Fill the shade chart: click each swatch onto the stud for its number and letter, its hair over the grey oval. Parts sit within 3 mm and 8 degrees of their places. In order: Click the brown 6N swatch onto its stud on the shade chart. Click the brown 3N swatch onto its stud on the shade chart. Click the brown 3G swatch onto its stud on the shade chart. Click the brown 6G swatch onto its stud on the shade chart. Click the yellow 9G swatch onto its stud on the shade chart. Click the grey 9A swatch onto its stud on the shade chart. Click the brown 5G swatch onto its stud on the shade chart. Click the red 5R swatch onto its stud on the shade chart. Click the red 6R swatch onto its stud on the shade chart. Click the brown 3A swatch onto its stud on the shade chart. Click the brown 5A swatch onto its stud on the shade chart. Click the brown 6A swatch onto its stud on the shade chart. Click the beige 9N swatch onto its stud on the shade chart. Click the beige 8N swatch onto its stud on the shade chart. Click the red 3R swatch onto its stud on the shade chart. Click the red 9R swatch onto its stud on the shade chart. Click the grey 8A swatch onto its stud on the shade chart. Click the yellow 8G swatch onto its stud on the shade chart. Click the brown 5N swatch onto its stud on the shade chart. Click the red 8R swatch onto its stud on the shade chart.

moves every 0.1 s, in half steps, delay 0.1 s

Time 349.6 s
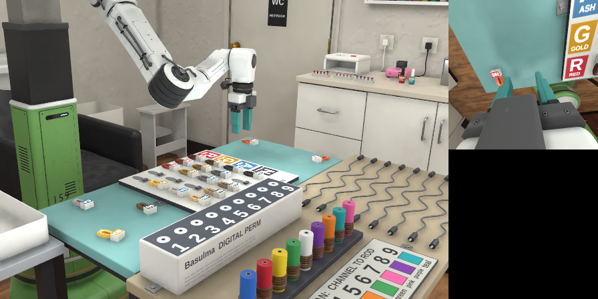C518 R519610631499600500438499422051e467559560

R556536563e549498564
R541540546
R524532525
R509522508
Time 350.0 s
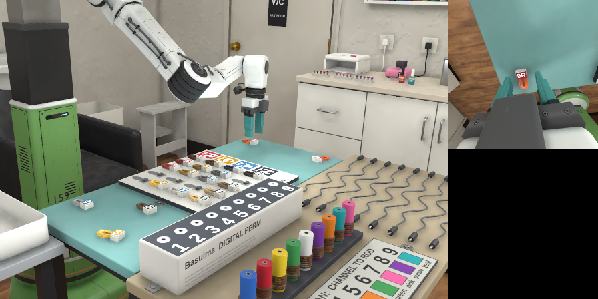C518 R529617643500600500439499421051e478559574

R501510498
R499504497
hold
hold
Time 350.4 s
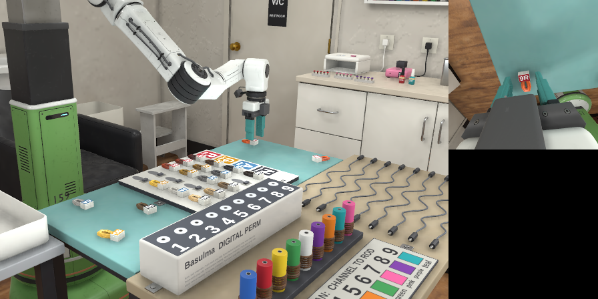C518 R530619644500600500439500421051e478560575

R498516499500502500460
R496530498500504500460
R496526498500504500460
R500512500
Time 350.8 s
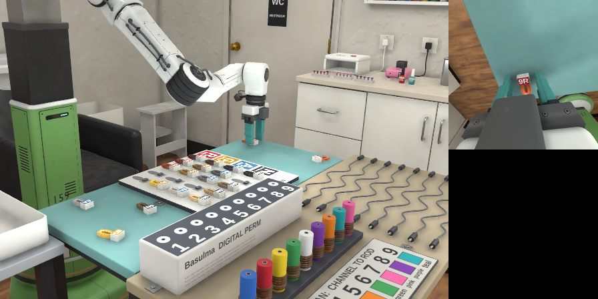C518 R529623644500600500438500422051e477561576

R500504500500500500460
R500502500500500500466
hold
hold
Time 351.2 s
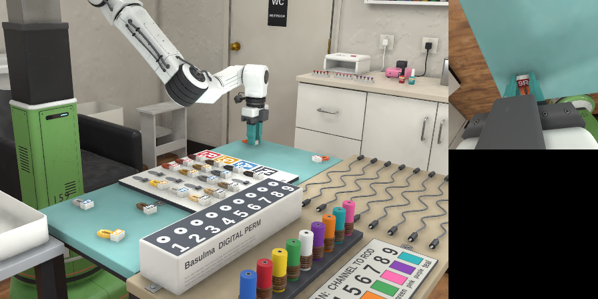C518 R529624644500600500437500422025e476562576

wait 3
R498476499e508490492
R495454496e508484486
R484440480e499486471
R470440463e481492457
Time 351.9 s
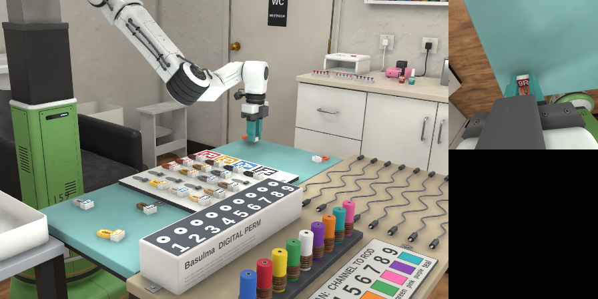C518 R529620643501600500437500422025e477560575

R452450440e460500442
R438462426e444498428
R432476419e445478414
R431486416e442470412
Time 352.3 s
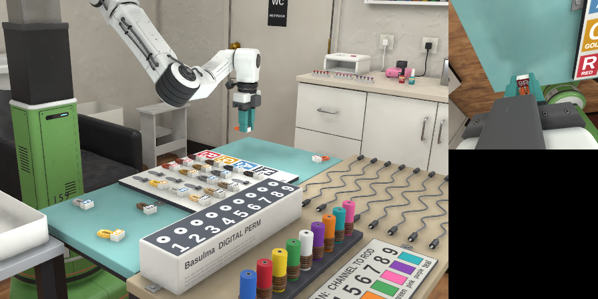C518 R520609632501600500437501422025e469559563

R429496416e427480421
R429500417e415488429
R429500416e411482434
R431500416e407476439
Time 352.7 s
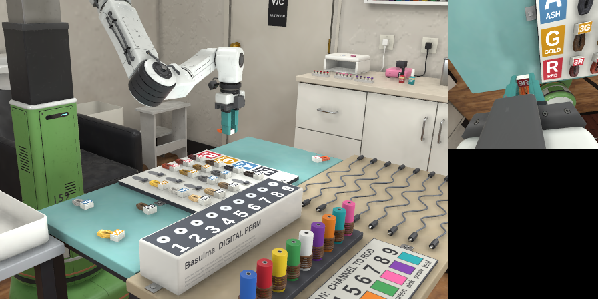C518 R505608615501600500437501422025e454555546

R431500416e402470443
R430500418e399466446
R431500416e389472459
R431500416e385470469
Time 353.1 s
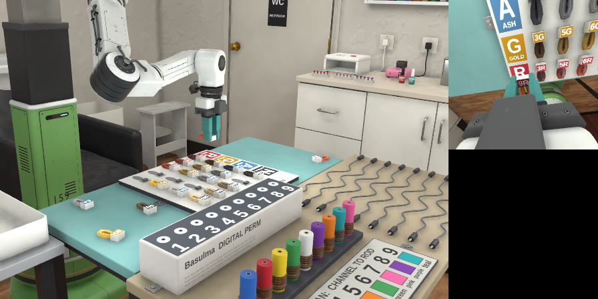C518 R491608597501600500437501422025e433549533

R431500416
R431500416
R431500416
R432500419
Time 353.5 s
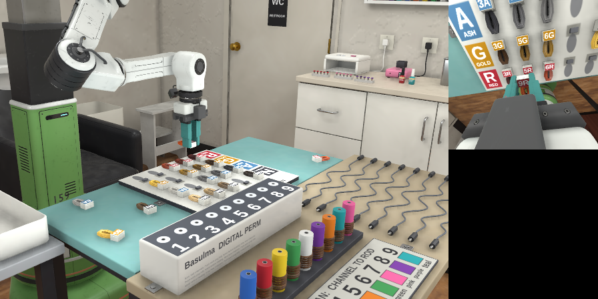C518 R477608580500600500437500422025e409541527

R432504419499502502500
R431510416e407438504
R431518416
R434526420
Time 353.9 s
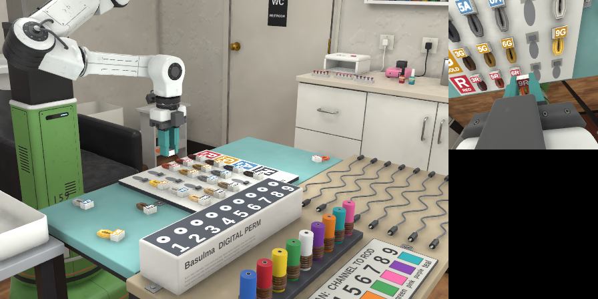C518 R464608565500600500436500423025e387529527

R447532436
R461536453
R479530474
R491520490
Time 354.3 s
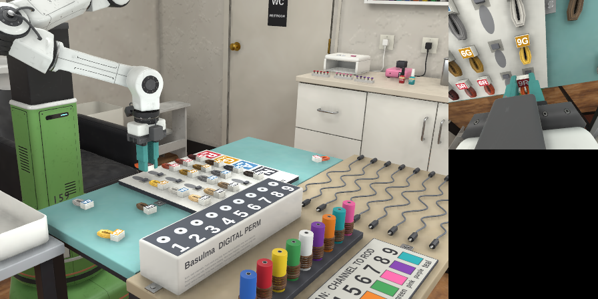C518 R452614550500600500436500423025e375523531

R498510499
hold
hold
hold
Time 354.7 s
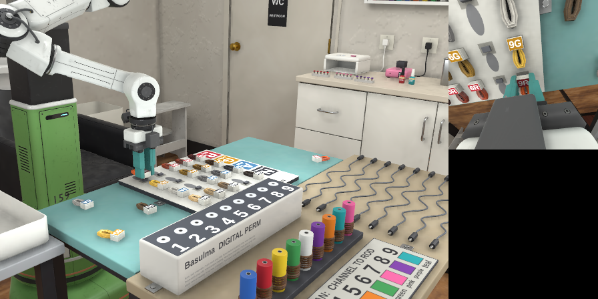C518 R450618547500600500436500423025e374524531

hold
R502506501
R501514503
R499514502
R500510500
hold
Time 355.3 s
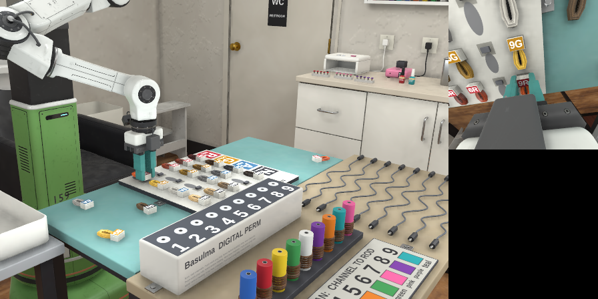C518 R450620548500600500436500423025e374525532

R500504500
hold
hold
R500508500
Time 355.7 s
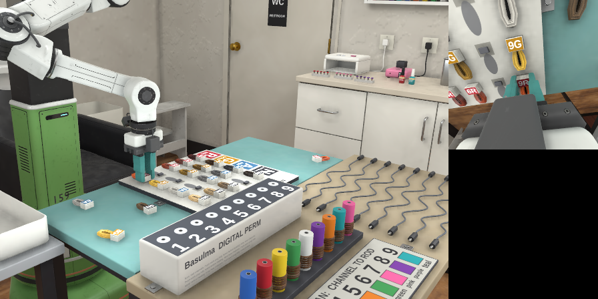C518 R450621547500600500436500423025e374526532

R500516500
R502522501
R500528500
hold
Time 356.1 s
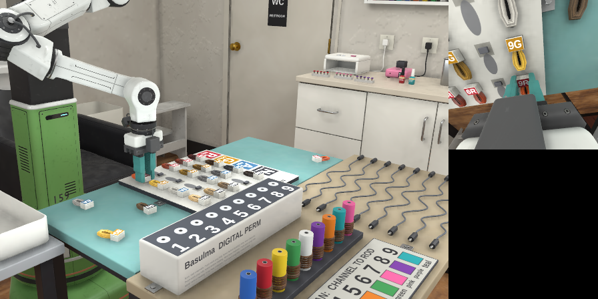C518 R450621547500600500436500423025e374526532

R502524501
R502514501
R502502501
R502498501
hold
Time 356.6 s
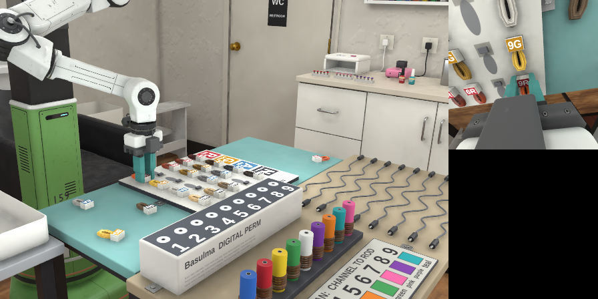C518 R450621547500600500436500423025e374526532

hold
R502498501500500500512
hold
hold
hold
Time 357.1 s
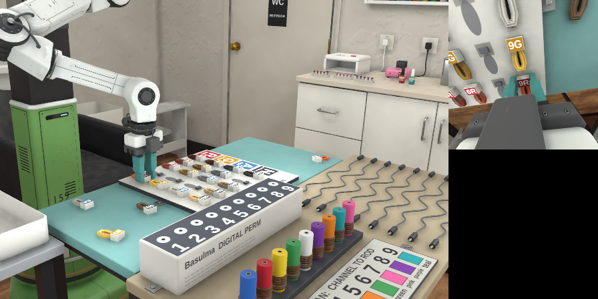C518 R450621547500600500436500423029e374526532

hold
hold
R498484499500500500514e499482493
R495466496
R484456480
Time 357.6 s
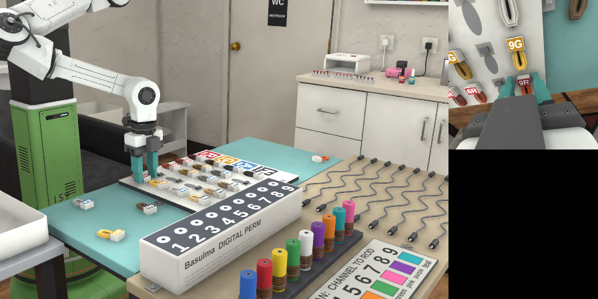C518 R450620547500600500436500423045e374525532

R471458461500498500500
R450466439500496500500
R437474423500496500500
R431488416500496500500e445460531
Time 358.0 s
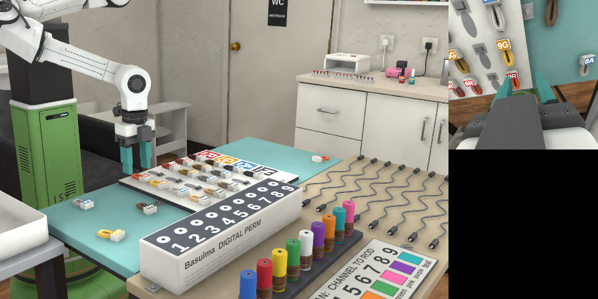C518 R444612540500600500437500422051e368513532

R432500415500496500500e452474532
R429514416500496500500e465486526
R433524417500496500500e469510528
R446532433500496500500e477526523
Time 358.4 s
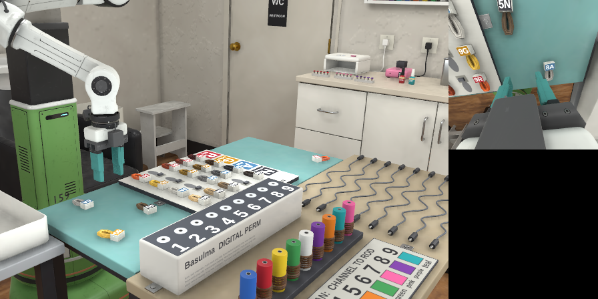C518 R431611524500600500439500421051e359506537

R459534452
R479528474
R491522490e496526509
Re496524509
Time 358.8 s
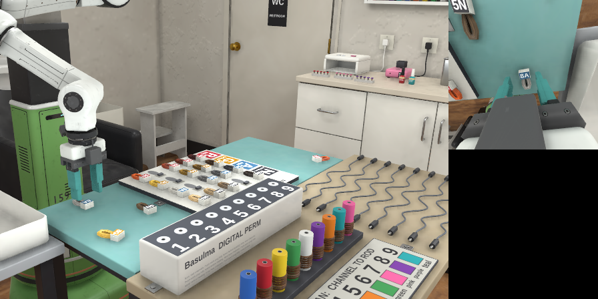C518 R421618511500600501441501419051e356510540

hold
hold
hold
R499516502500500500460
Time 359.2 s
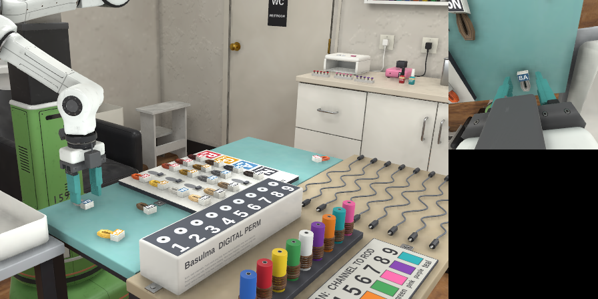C518 R420619511500600500441500419051e355513542

R499530502500502500460
R500528500500502500460
R500514500e498526510
Re493514510
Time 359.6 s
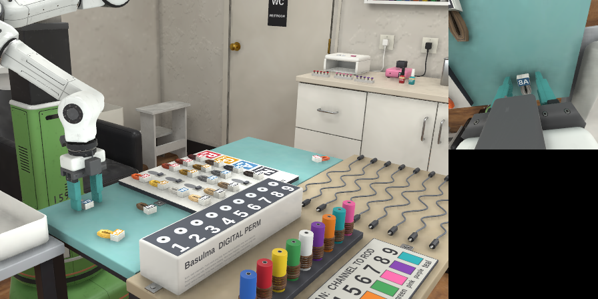C518 R420624511500600500440500420047e356517542

R500500500500500500460
R500500500500500500467
R500500500
hold
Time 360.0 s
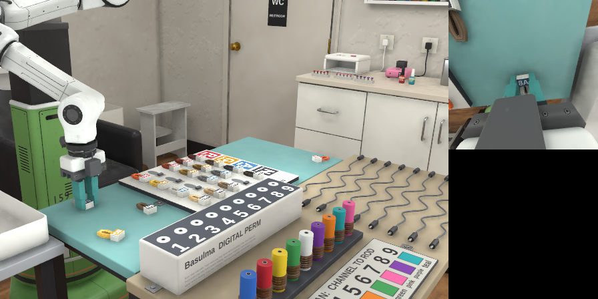C518 R420624511500600500440500420025e356519543

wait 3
R500478500
R506456502
R523442508
R547444518
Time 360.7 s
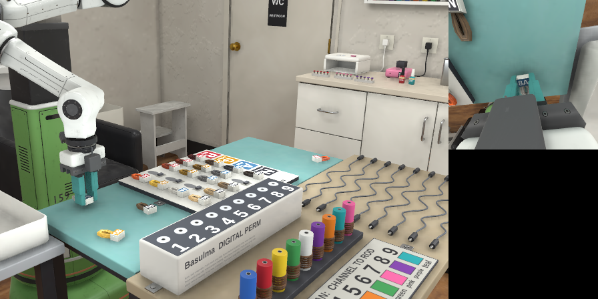C518 R421620511500600500440500420025e355516543

R575454528500502500500
R594466534
R604478538500502500500e562520457
R605486538500502500500e572522454
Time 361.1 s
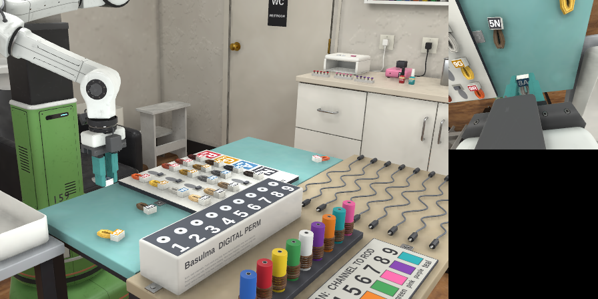C518 R435610516500600500440500420025e360514538

R605494540500502500500
R605498540500502500500
R604504538500502500500
R604510538501504498500
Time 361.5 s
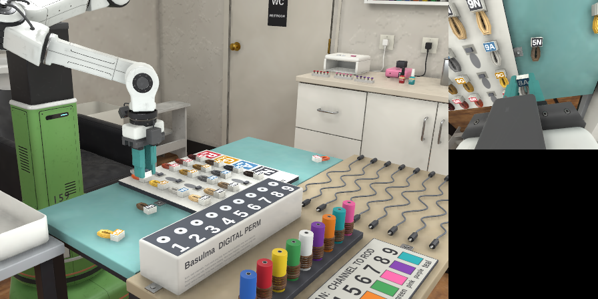C518 R457608525500600500438500421025e376520529

R604518538e596538478
R600524536
R583530529498502499500
R560532523
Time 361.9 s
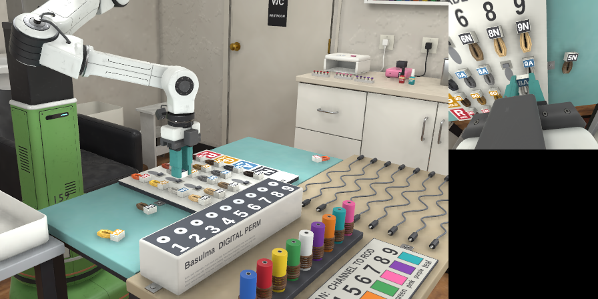C518 R478612532500600500437500422025e396529524

R532526511
R511518505500500500500
R500510500
hold
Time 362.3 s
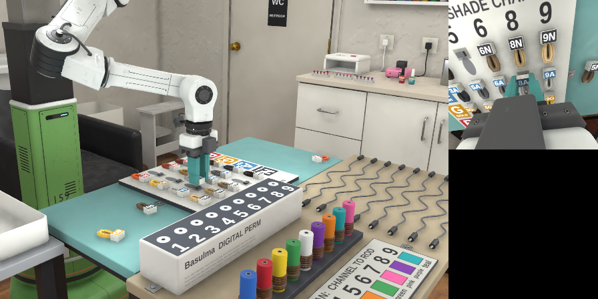C518 R487617535500600500436500423025e405534525

hold
hold
R497506501
R497512501
R499514502
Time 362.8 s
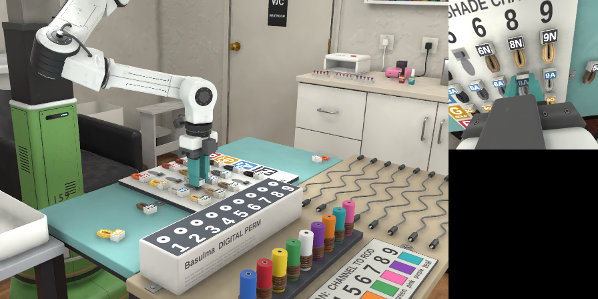C518 R486619535500600500436500423025e405535525

R500510500
hold
hold
hold
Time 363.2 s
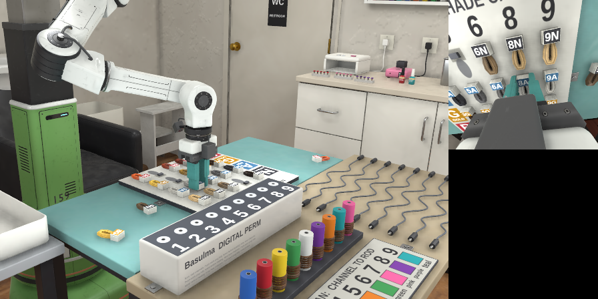C518 R486621535500600500436500423025e405536526

R500508500
R500516500
R500522500
R500528500
hold
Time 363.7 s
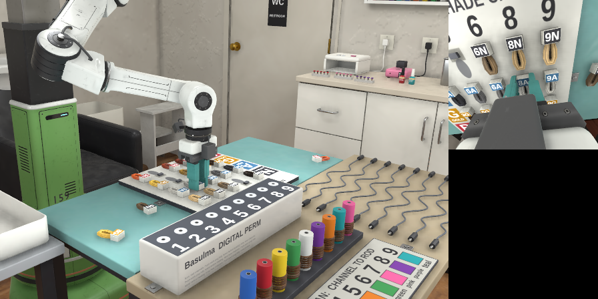C518 R486621535500600500436500423025e405536526

R500524500
R500512500e503500499
R500500500
R500498500
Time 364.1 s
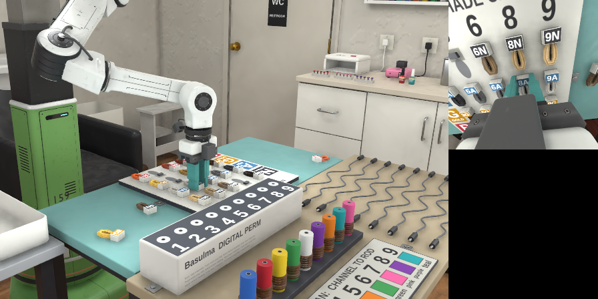C518 R486621535500600500436500423025e405536525

hold
hold
R500498500500500500512
hold
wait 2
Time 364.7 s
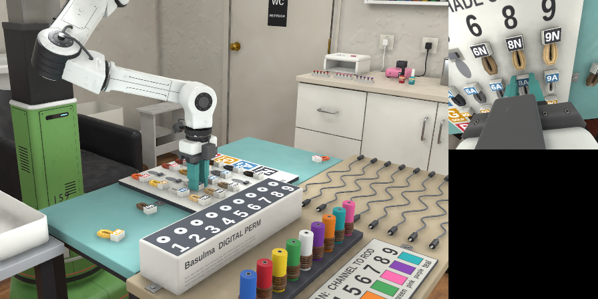C518 R486621535500600500436500423026e405536525

hold
R500500500
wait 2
R500482500500500500514
R497464497
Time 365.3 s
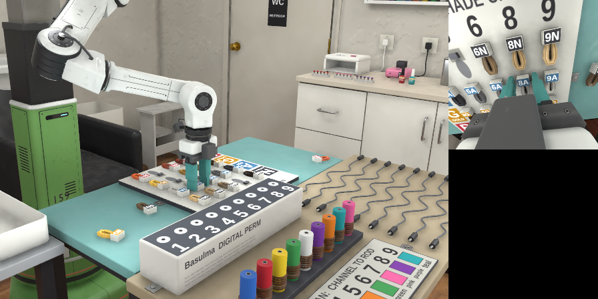C518 R486621535500600500436500423037e405536525

R486454481500498500500
R475454461500496500500
R462462440500492500500
R454472424500490500500e455456494
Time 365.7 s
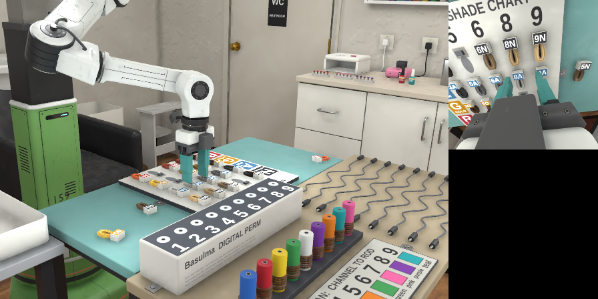C518 R484613532500600500437500422051e402530524

R448482417500490500500e456456496
R446490416500490500500e459462500
R446496416500488500500e464470502
R446498416500488500500e471478503
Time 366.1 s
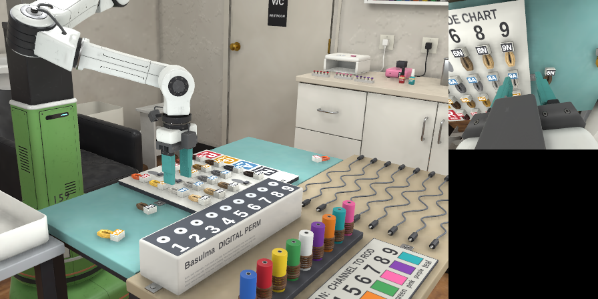C518 R473609515500600500443500418051e392522523

R446498416500488500500e475478502
R446500416500488500500e480482502
R446504416500488500500e486490503
R446510416498490499500e488494503
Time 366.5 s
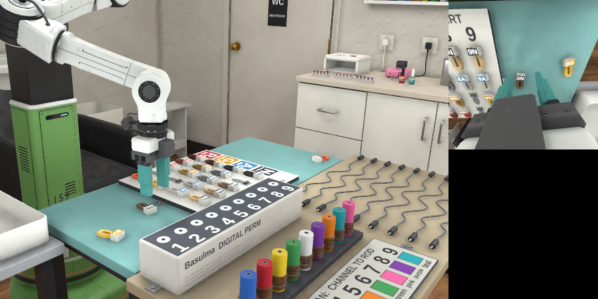C518 R462608497500600501451500413051e387517523

R446518418498490499500e497500501
R449528422499490502500e506510501
R458536434499490502500e516518498
R470538453
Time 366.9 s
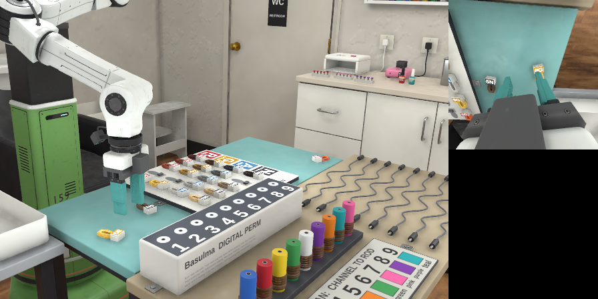C518 R452611482500600500457500410051e386517524

R484532476
R495522491
hold
hold
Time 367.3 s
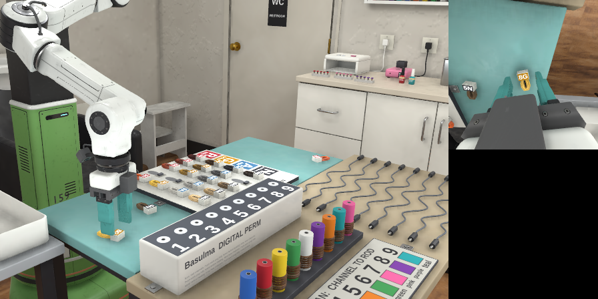C518 R447619473500600500460500408051e389521524

hold
hold
R502516501500498500460
R502530501500496500460
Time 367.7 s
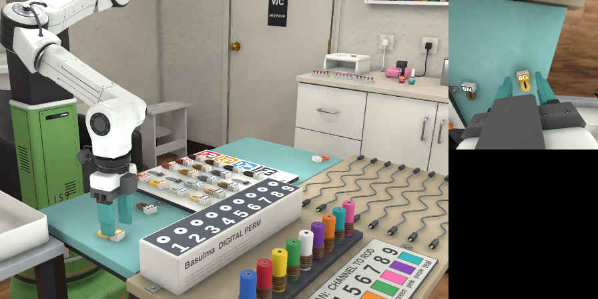C518 R447619473500600500460500408051e389522524

R502528501500498500460
R500514500
hold
R500502500500500500460
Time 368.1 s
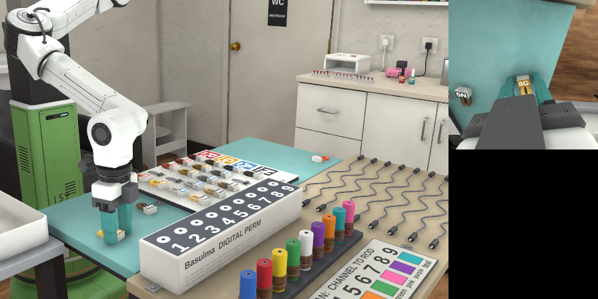C518 R447624473500600500461500408038e391525524

R500500500500500500467
hold
hold
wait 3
R499476502
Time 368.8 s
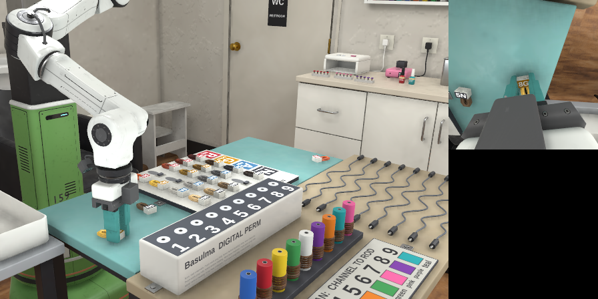C518 R447624473500600500461500408025e391525524

R500454504e482468497
R506440522500502500500e476458496
R516444544500504500500e469462502
R524452571500508500500e467472506
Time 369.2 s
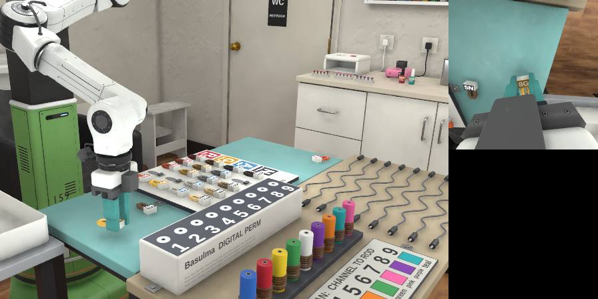C518 R448617475500600500461500408025e388520524

R531464589503510499500e473482506
R535476597503512499500e480492507
R534488599500512500500e486506507
R534496599500512500500e493512506
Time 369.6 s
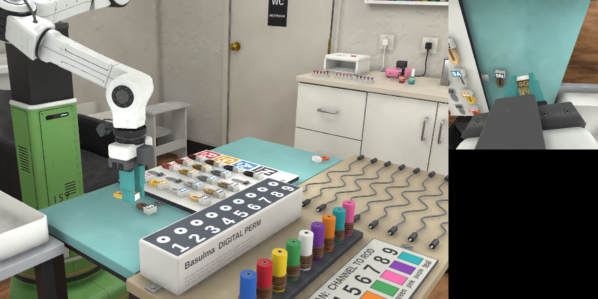C518 R454609492500600500455500411025e382516525

R534500599502512501500e500520504
R536500600502512501500e506522502
R534500599500512500500e510526502
R534504599501510498500e516532503
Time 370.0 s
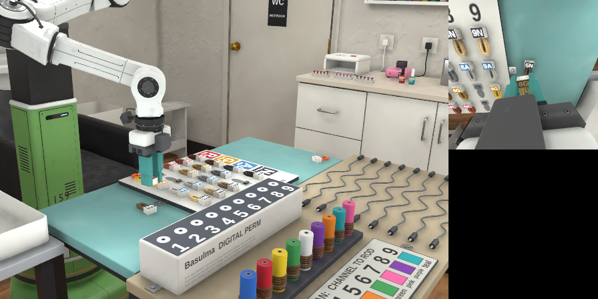C518 R461608513500600500447500415025e382519526

R534510599501512498500e522540505
R534518599502512501500
R534524595500510500500
R525532578500508500500
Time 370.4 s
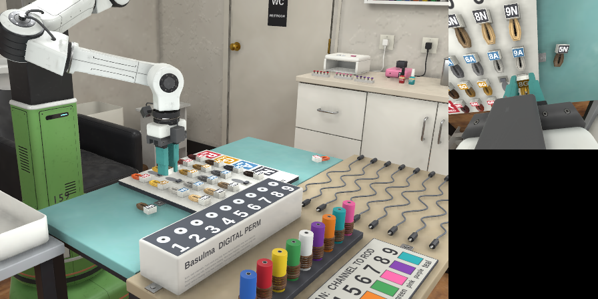C518 R468610534500600500440500420025e386527527

R519534558500506500500
R511530531
R504520510
R499510502
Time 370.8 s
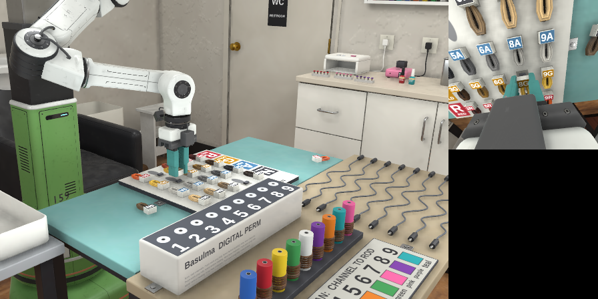C518 R472616546500600500437500423025e391537529

hold
hold
hold
R501506498
R502512496
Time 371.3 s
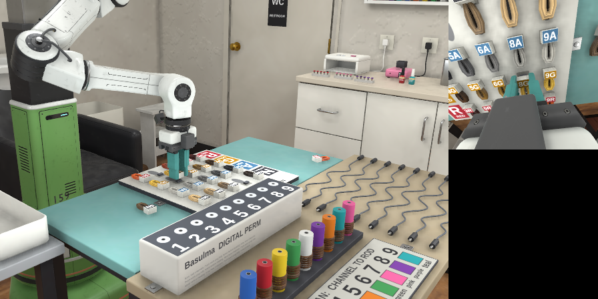C518 R472618547500600500437500423025e391538530

R503514499
R500510500
hold
R500500500
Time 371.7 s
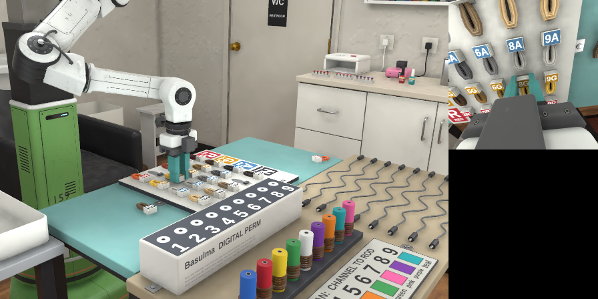C518 R473621546500600500437500423025e392539530

hold
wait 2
R500508500
R500516500
R500522500
